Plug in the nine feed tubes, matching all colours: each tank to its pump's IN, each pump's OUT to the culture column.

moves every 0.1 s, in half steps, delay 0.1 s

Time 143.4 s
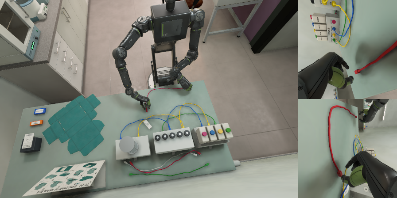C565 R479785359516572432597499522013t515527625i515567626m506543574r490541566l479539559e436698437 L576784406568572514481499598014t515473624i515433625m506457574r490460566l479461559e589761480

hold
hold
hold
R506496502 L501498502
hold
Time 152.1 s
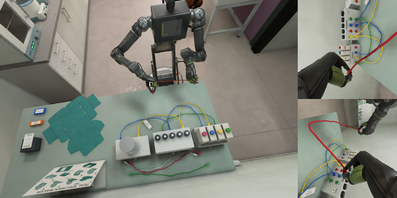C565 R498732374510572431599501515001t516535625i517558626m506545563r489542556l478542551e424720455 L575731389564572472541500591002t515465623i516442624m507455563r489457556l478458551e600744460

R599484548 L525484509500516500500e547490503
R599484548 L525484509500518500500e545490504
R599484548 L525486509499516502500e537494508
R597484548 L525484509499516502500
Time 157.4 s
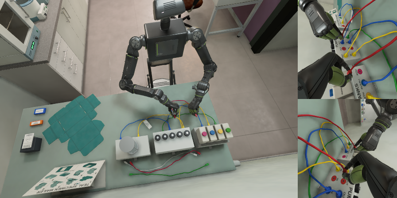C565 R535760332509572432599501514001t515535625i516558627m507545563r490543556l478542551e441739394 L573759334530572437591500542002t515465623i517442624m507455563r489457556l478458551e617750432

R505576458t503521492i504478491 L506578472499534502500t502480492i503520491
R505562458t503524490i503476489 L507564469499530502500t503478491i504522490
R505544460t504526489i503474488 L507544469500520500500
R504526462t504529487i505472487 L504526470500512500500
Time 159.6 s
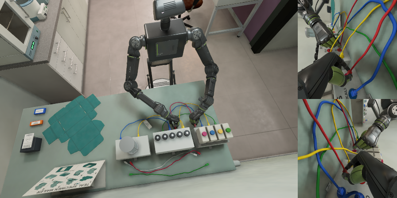C565 R537782314514572432598500520001t516535625i516558627m507545563r490543556l478542551e451739391 L574781320511575435598500517002t515465624i516442624m507455563r490457556l478458551e616745424

R500496494 L500496492
R498498491 L500498492
R499496489498500499500 L500498494
R499496489t500517494i503482493 L502496492t501489496i502511496
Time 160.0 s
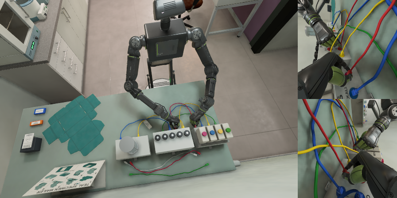C565 R537782312514572432598500520001t517535625i516558627m507545563r490543556l478542551e452737389 L574781318511575435598500518002t515465624i516442624m507455563r490457556l478458551e615745423

Rt500520493i504479492 L502498492t501486495i502513495
R498498491t500522491i504477490 Lt501483494i503516494
Rt501525490i504474489 Lt501481493i503518492
Rt501527488i501472486 Lt501479492i504521491
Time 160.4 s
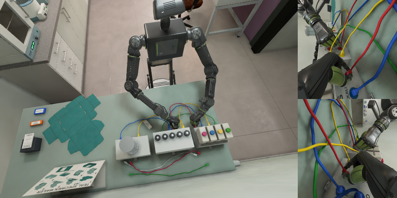C565 R537782312514571432598500520000t517536625i521557627m506545563r490543556l478542551e453737389 L574781317511575435598500517001t516465623i516442624m507455563r490457556l478458551e614744422

Rt502528488i503471486 L501496496500500500500t501476491i504523490
hold
Rt502529487i506469485 Lt502474489i505524488
R497498489t503532485i507467483 L504498493t502472487i504527486
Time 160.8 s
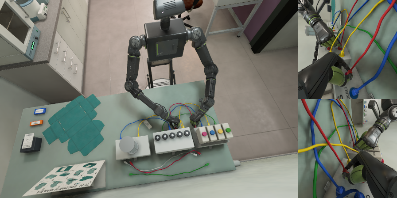C565 R538782312514572432598500521000t517536624i516557626m507545563r490543556l478542551e453737389 L574781317511576435598500517001t516465624i517443624m507455563r490457556l478458551e614744422

R495498486t503533484i507466482 L507498489
R497496481 L509496484
R496498476 L510496478
R497498474 L511498474
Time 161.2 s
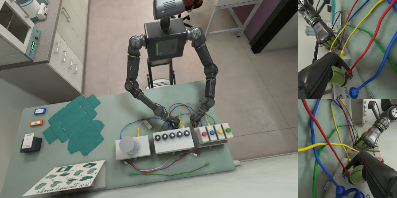C565 R537782311515572432598500521000t517537624i516557626m507545563r490543556l478542551e454737388 L575781317511576436599500517000t516464623i516443624m507455563r490457556l478458551e614744421

R495498472t501531485 L511500474
R493500471 L513500475
R491500471 L515500475
L517500476
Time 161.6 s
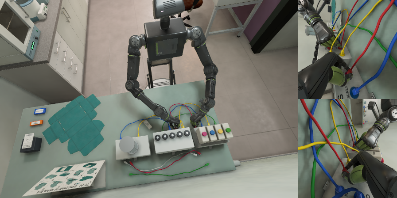C565 R538782311515572432598499521000t519537624i516558626m507545563r490543556l478542551e455736388 L575781316510576436599501516000t517464623i516443624m507455563r490457556l478458551e613743419

hold
hold
R491500473
hold
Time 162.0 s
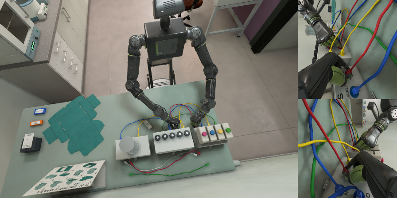C565 R537781310515572432598499521000t518537624i516558627m507545563r490543556l478542551e455736388 L575781315510576436599501516000t516463623i517442625m507455563r490457556l478458551e613743419

L514498481
R494500484 L510498486
R495500496 L504498499
R497500503 L501498504
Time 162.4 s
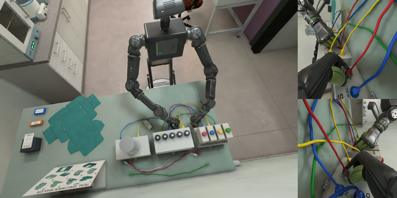C565 R537782310515572432598499521000t518537624i516558627m507545563r490543556l478542551e455736388 L575781315510576436599501517000t516463623i516442625m507455563r490457556l478458551e613743419

R496498505 L500496506
R496498507 L500496508t503472487
hold
Lt504475489i505525488
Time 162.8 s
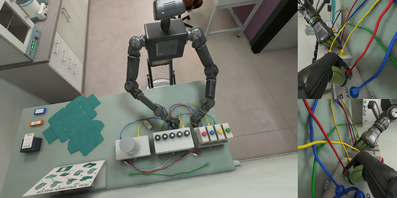C565 R537782310515571431598500521000t516537624i516558626m507545563r490543556l478542551e453737389 L575781316511575435599500517000t515464623i516442625m507455563r490457556l478458551e614744421

Rt504531485 Lt505472487i506528486
hold
Re496486491
R498498506e491468481
Re490458475
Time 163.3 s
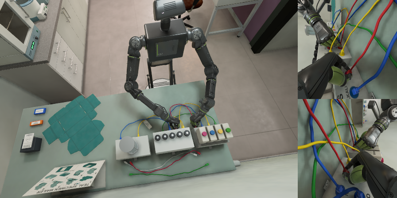C565 R537782310515571431598500520000t516537624i516558626m507545563r490543556l478542551e452736388 L575781316511575435598501517000t515464623i516442625m507455563r490457556l478458551e615744421

R498498508e493454473
R498498508502500501500e497454474
Re501454475
R499500510e504452476
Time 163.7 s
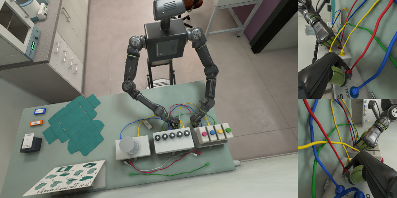C565 R537782310514571431598500520000t516537624i516558626m507545563r490543556l478542551e450726383 L575781316511575435598500517000t515464623i516442625m507455563r490457556l478458551e615744422

Re508452477
Rt505532485e512452478
Re515458481
R499502510502500501500e516462486
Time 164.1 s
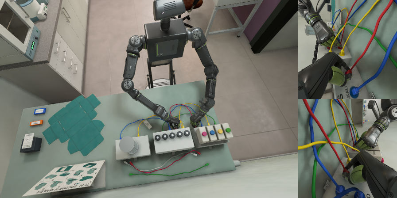C565 R537781310514571431598500520000t516537624i516558626m507545563r490543556l478542551e451715378 L575781316511575435598500517000t515464623i516442625m507455563r490457556l478458551e615744422

Re515468490
Re515476492
R497502510
Re509492496
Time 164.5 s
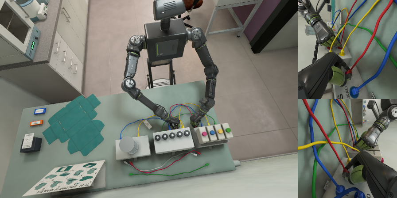C565 R537781310515571431598499520000t516537624i516558626m507545563r490543556l478542551e454707375 L575781316511575435598500517000t515464623i516442625m507455563r490457556l478458551e615744422

hold
hold
Rt506532484i507466482
hold
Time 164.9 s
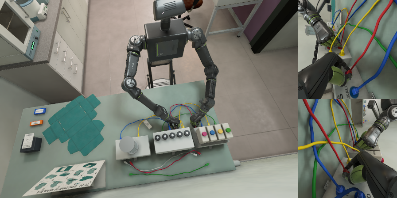C565 R537781310515571431598500520000t516537624i516558626m507545563r490543556l478542551e455705374 L575781316511575435598501517000t515463623i516442625m507455563r490457556l478458551e615744422

R497502510
hold
Re509494498
Re509492496 Lt506472487i505527486
R497502510501502502500e511492497
Re511490497
R497502510502500501500t506528487i506470486e506502500 Lt505476490i504524489
Rt502512496i502487496e502508501 Lt502490496i501511496
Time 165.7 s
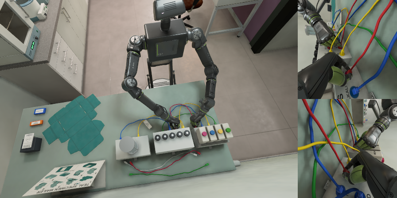C565 R537781310514571431598500519000t516537624i516558626m507545563r490543556l478542551e456703374 L575781316511575435598501517000t516463623i517442625m507455563r490457556l478458551e615744422

Rt500499500i500501500 Lt500501500i500499500
Rt500497500i500503500 Lt500503500i500497500
Rt501495500i500504499 L498496506t500504500i500496500
Rt500489500i499509499m500499504r500499504l500499503 Lt500508500i500494500m500501504r500501504l501502502
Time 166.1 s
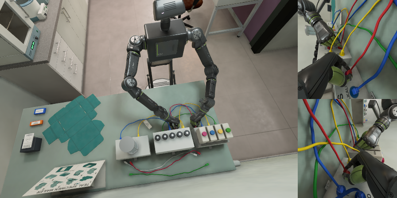C565 R537782311514571431598500520004t515535624i515561627m507545563r490543556l478542551e456703374 L575781316511575435598500517004t515466623i516439625m507455563r490457556l478458551e615744422

Rt500492500i499508498r500499503 Lt500507501i499494500l500501503
Rt499496500i499504499m500499508r500498507l501498506 Li499497500m500501508r500502507l501502506
Rr500499504 Lm500501507l500500504
Ri500498500l500500503 Lm500500502r500499503l500500502
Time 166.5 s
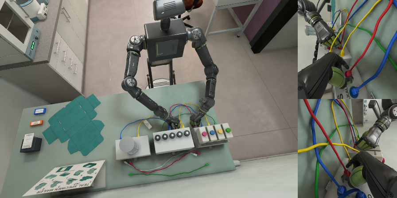C565 R537782311514571431598500520015t515526624i515569625m507543569r490541561l478540556e456704374 L575781317511575435598500517014t515473624i515433625m507457569r490459562l478460555e615744422

Rm500500502r500500502l500500502 Lm500500502r500500502l500500502
R499496504m500500502r500500502 Lm500500502r500500502
R499494504m500500502r500500502 L499496504r500501503
R496478515m500500502r500500502l501500501 L497486512m499500502r500501501l501500501
R495458534m499501502e482454497 L497474520r500501501
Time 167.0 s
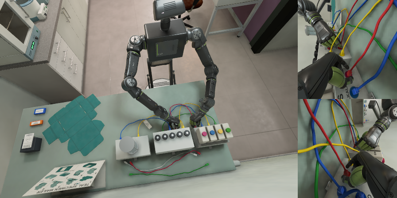C565 R537782311514571431598500520013t515527624i515567625m507543572r490541564l478539558e456703374 L575781317511575435598500517014t515473624i515433625m507457573r490459565l478460558e615744422

R495438542502504499500e480434499 L496460530
R494424544507508496500e484418500 L494452538l500501501e510496509
R494420528513516491500e493420502 L495446532502496501500e513496512
R497430512520522489500 L496448522503490503500
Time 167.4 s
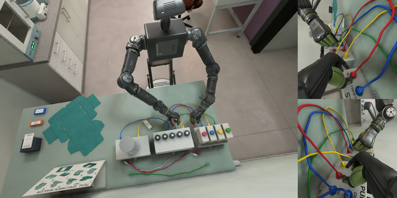C565 R536771317514572432598498518014t515527624i515567625m506544574r490541565l479539559e451689374 L574775321511575435598500517014t515473624i515433625m506457574r490460566l479460559e618744425

R500434500520524487500 L497448510505486504500
R503436497521524485500 L498448501505486504500
R500438494523526486500 L498450499505486504500
R500438494523526486500 L496452499505484504500
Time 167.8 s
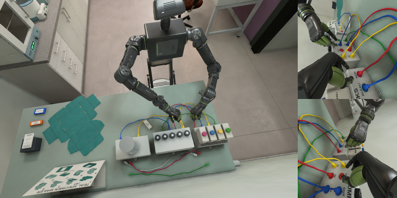C565 R536755320510581442599486498014t515527624i515567625m506544574r490541565l479539559e452675375 L574762325515578439597502526014t515473624i515433625m506457574r490460566l478461560e620742425

R499438496521526485500 L496450499505484504500
R499438496520526487500 L499450498507484504500
R499438496520526487500 L499450496507482504500
R500438494521526485500 L499452496505482504500
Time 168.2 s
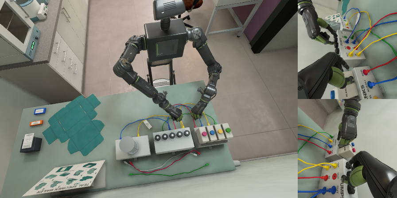C565 R536742319509588454594477476014t515527624i515567625m506544574r490541565l479539559e454662378 L574752325520581445593503538014t515473624i515433625m506457574r490460566l478461560e619739420

R499438496521526485500 L497452495505484504500
R498440493520526487500 L497452495505484504500
R499454496515518490500 L499464498505488504500
R498472499508510494500 L500478500503492503500
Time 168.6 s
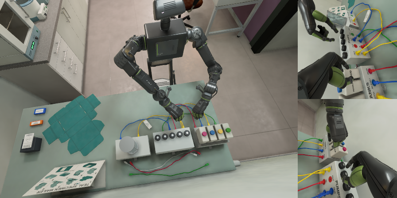C565 R536730318511593465586473456014t515527624i515567625m506544574r490541565l479539559e460649384 L574743323523584451588504548014t515473624i515433625m506457574r490460566l478461560e617735415

R498482501505508497500e507492506 L498486499
R498484499505508497500e499498502 L498486499500496500500
R498482499507508496500e496500501 L498486499502496501500
R499482502507506496500e492502500 L498486501502496501500
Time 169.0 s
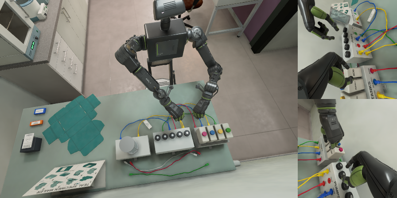C565 R536724317513595470580472447014t515527624i515567625m506544574r490541565l479539559e461646386 L574739323525585454584504553014t515473624i515433625m506457574r490460566l478461560e616733412

R501482504507506496500e487508496 L499486502502496501500
R498480506507508496500e477514494 L500484500502494501500
R498468501510514492500e465522490 L501474498501490502500
R497450497516520488500 L502462499503486503500
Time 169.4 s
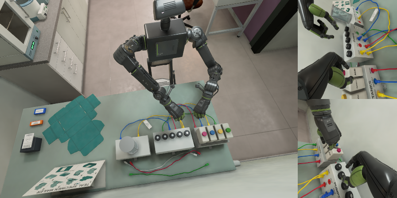C565 R536721317515596475576473441014t515527624i515567625m506544574r490541565l479539559e458647386 L574736323526587457582503556014t515473624i515433625m506457574r490460566l478461560e616732411

R493444494521526485500 L506460502505484504500
R491446493521526485500 L512464503507484504500
R484454489521526485500 L521470508507484504500
R473464486521526485500e472522494 L526474509505484504500
